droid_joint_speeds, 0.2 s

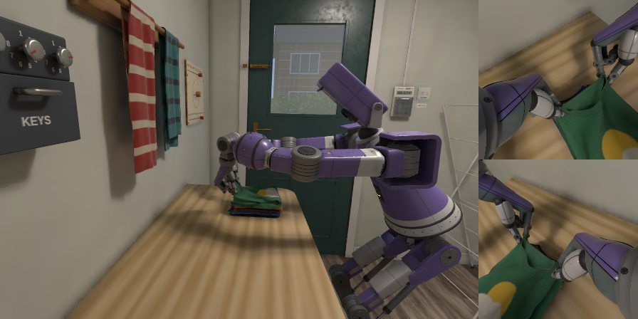R joints 110 20 -57 43 90 -88 12, 634 -94 92, -56 36 -74, 82 39 -42, 0, tips 15 37 125, 17 51 126, 6 45 63, -10 43 56. L joints 119 12 -73 46 85 -87 31, 634 34 96, -53 -18 -83, -85 16 50, 0, tips 14 -41 126, 16 -54 126, 7 -45 63, -10 -43 56. Torso joints 339. Base. Camera 555 1020 449, 6 -98 -21, -100 -6 2

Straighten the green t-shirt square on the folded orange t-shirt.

[0.00, 0.01, 0.00, 0.03, 0.00, 0.00, 0.02, 1.00, 0.000, 0.000, 0.000, 0.000, 0.000, 0.000, 0.000, 0.000, 0.000, 0.000, 0.000, 0.000, 0.02, -0.06, 0.01, -0.14, 0.00, 0.00, -0.08, 0.99, 0.000, 0.000, 0.000, 0.000, 0.000, 0.000, 0.000, 0.000, 0.000, 0.000, 0.000, 0.000, 0.000, 0.000, 0.000, 0.00]
